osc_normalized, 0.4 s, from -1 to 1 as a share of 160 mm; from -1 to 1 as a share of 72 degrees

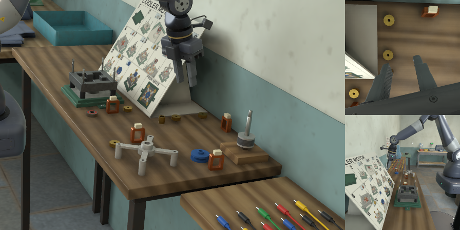R 613 -14 955, 26 0 -97, 32 -94 9, 36. Camera -128 -1303 1442, 45 81 -37, 89 -44 10

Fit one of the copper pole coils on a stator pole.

[0.475, -0.287, -0.094, 0.063, -0.046, -0.195, 0.35]
